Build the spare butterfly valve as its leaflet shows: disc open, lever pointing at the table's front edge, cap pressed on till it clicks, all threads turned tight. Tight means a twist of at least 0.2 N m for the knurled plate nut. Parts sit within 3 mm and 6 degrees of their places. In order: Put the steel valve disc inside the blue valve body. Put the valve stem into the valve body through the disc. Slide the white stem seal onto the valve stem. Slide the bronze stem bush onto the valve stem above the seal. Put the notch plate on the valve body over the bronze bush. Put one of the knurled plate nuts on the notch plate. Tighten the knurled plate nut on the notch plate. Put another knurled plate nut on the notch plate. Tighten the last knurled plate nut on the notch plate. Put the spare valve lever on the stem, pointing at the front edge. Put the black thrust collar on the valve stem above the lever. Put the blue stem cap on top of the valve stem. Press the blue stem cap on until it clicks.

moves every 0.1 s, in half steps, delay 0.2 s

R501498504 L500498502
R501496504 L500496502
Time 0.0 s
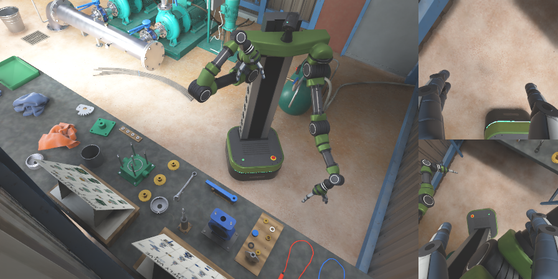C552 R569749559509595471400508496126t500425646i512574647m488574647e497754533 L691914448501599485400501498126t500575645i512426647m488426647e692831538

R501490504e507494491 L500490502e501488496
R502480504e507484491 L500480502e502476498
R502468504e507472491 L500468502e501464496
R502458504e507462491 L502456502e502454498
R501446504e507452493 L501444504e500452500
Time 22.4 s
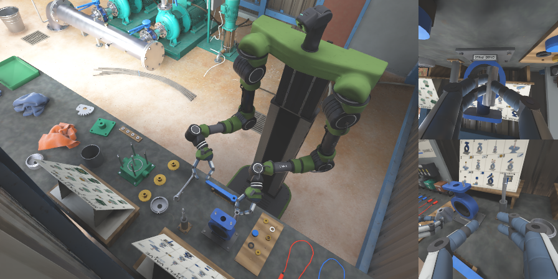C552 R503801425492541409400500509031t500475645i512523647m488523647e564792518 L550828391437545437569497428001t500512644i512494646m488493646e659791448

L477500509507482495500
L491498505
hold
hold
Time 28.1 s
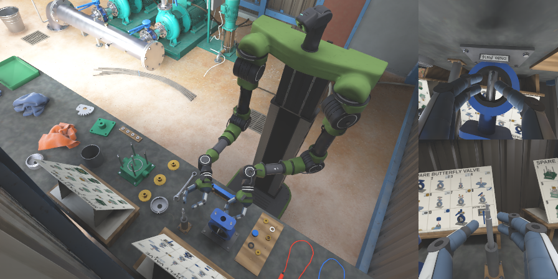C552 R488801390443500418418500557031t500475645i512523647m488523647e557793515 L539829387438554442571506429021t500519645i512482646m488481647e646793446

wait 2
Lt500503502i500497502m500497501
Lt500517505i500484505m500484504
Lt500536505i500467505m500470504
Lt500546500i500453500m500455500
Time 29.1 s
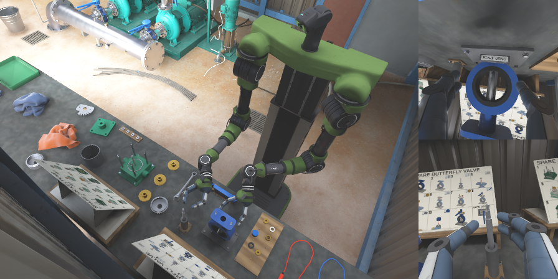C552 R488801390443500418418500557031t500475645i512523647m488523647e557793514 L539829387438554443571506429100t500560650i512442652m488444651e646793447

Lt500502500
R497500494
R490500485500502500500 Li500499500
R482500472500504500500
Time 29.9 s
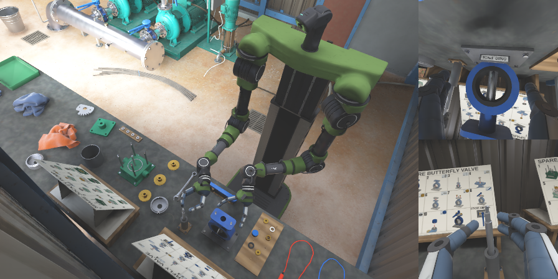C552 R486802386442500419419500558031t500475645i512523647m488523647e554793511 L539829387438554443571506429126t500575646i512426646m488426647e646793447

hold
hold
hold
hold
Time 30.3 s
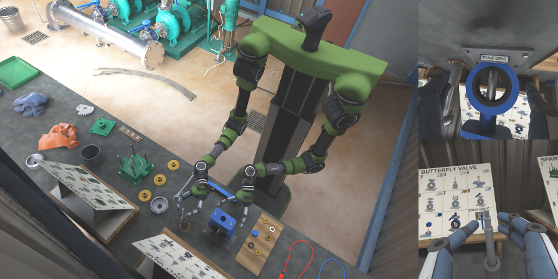C552 R482802381441500419419500559031t500475645i512523647m488523647e551792506 L539829387438554443571506429126t500575646i512426646m488426647e646793447

Rt500505500i500495500m500495500 L515488510t500492500i500509500m500508500
R500498500 L532476516502500500500t500488500i500513500m500512500
Rt500505500i500495500m500495500 L559462519508494497500t500489500i500512500m500511500
Rt500505500i500495500m500495500 L580456512517488494500t500490499i500511499m500510499
Rt500505500i500495500m500495500 L588460497525482491500t500490500i500511500m500511500
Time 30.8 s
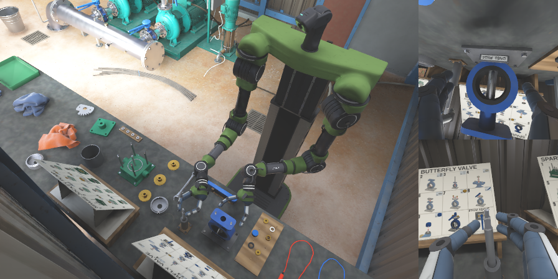C552 R482802381441500419419500559027t500477645i512521647m488521647e550792506 L540829388438554443571506429122t500570646i512431647m488431647e648793447

Rt500505500i500495500m500495500 L588468481533478488500t500489500i500512500m500511500
Rt500505500i500495500m500495500 L583476469536474485500t500489500i500513499m500512500
Rt500505500i500495500m500495500 L580482465538472485500t500489498i500512494m500511496
Rt500501500i500495500m500499500 L582488465538472485500t500489494i500512489m500512492
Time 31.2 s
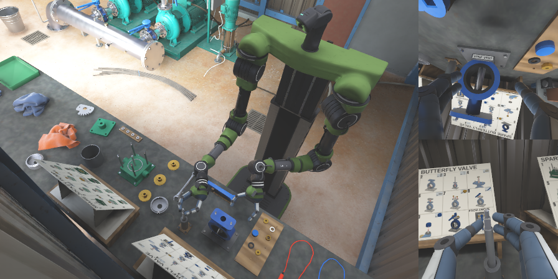C552 R482802380441500419419500559014t500484645i512515647m488515647e550792506 L554822388445563445576511436090t500555646i512448647m488447647e655792449

Rt500499500i500495500 L587494469538472485500t500488488i500513486m500513485
Rt500507497i500495498m500493497 L593504474538474483500t500488486i500511490m500512488
Rt500520491i500488494m500485494 L600516479538474483500t500489489i500509494m500510492
Rt500529484i500481490m500478490 L609534486536474483500t500491494i500502498m500503497
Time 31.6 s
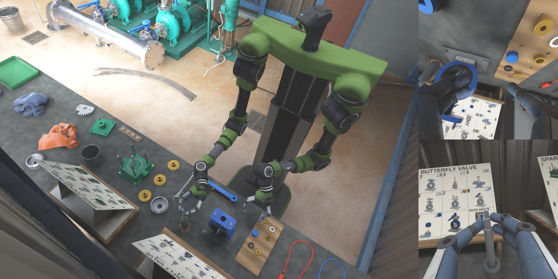C552 R482802380441500419419500559010t500485646i512511647m488514647e550792506 L568820383459578453586516452058t500540640i512465636m488464638e653792450

Rt500529482i500479488m500476488 L616550491534474485500t500497498i500503499m500503499
Rt500528483i500478488 L613564498530476486500i500501500
R502496502t500527484 L601570499527478488500t500497499i500503499m500503499
R502482502t500526485 L568566497519484491500t500499500i500501500m500501500
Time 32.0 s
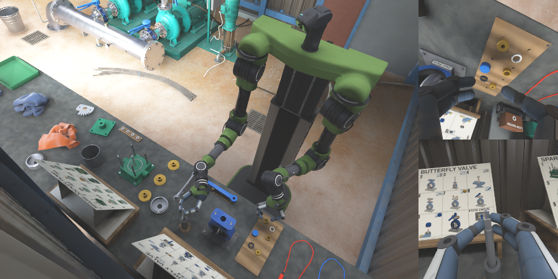C552 R482802380441500419419500559005t500489644i512510646m488512647e550792506 L585825380472590466593517468039t500528629i512473630m488472631e653792453

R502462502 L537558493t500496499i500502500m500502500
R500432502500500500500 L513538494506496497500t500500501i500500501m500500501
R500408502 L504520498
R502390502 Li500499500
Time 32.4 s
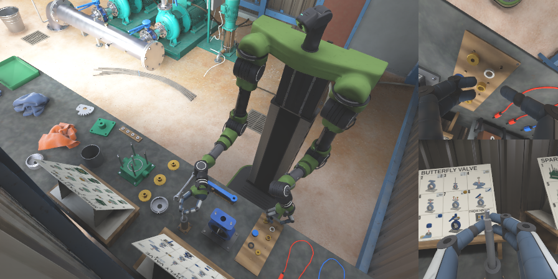C552 R482800380441500419419500559005t500489644i512510646m488512647e550792506 L598836380480595475597515480036t500527629i512475630m488474630e654792456

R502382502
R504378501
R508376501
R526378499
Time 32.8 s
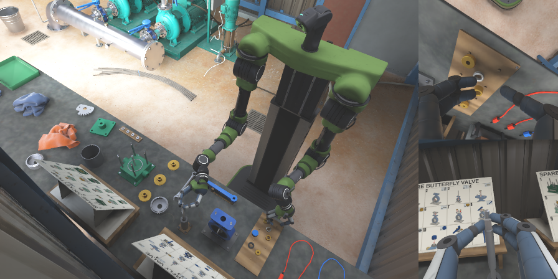C552 R482785380441500419419500559005t500489644i512510646m488512647e550792506 L598839379480595476597515480036t500527630i512474631m488474631e654792456

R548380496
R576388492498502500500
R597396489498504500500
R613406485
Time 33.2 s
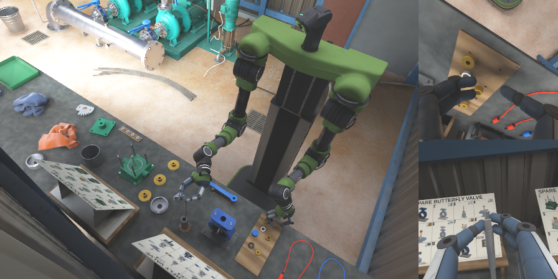C552 R485765380441501419419500559005t500489644i512510646m488512647e549792503 L598839379481595476597515480036t500527630i512474630m488474631e654792456

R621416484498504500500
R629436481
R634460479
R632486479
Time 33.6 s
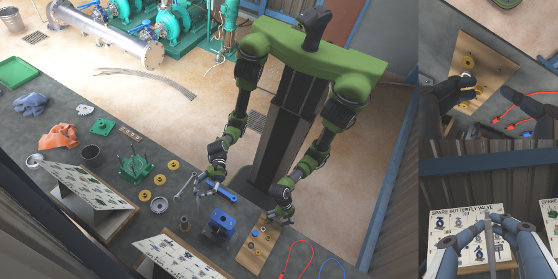C552 R502750377439500421421500561005t500489644i512510646m488512647e551792501 L598839379481595476597515480036t500527630i512474630m488474631e654792456

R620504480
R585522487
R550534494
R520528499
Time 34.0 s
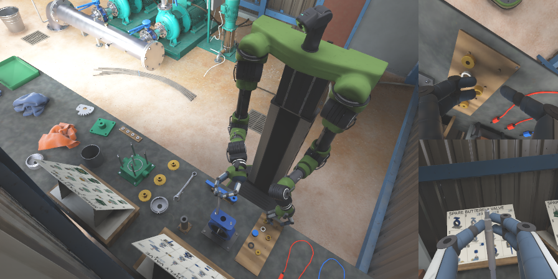C552 R523746373438500421421500562005t500489644i512510646m488512646e554792500 L598839379481595476597515480036t500527630i512474630m488474631e654792456

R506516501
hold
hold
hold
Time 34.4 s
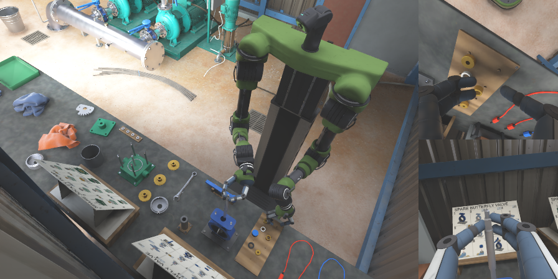C552 R529750372438500421421500562005t500489644i512510646m488512647e555792502 L598839379481595476597515480036t500527630i512474630m488474631e653792456

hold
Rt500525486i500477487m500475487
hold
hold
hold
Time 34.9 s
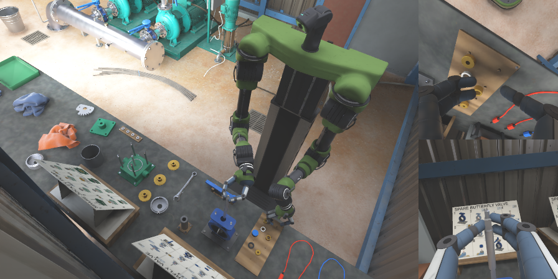C552 R529750372439500421421500561005t500489644i512510646m488512646e555792502 L598839379481595476597515480036t500527630i512474630m488474631e653792456

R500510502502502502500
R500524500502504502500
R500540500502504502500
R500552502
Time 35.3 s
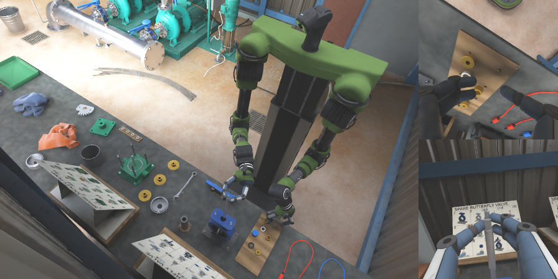C552 R528751372438500421421500562005t500489644i512510646m488512646e555792502 L598839379481595476597515480036t500527630i512474630m488474631e654792456

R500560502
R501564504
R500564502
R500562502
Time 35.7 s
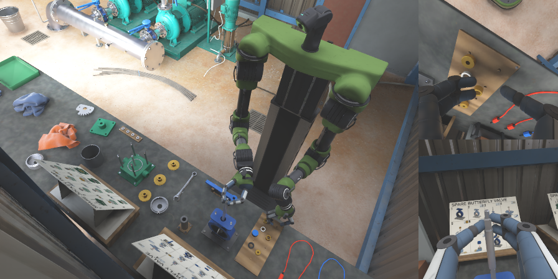C552 R528759372437500422422498563005t500489644i512510646m488512646e555792505 L598839379481595476597515480036t500527630i512474630m488474631e654792456

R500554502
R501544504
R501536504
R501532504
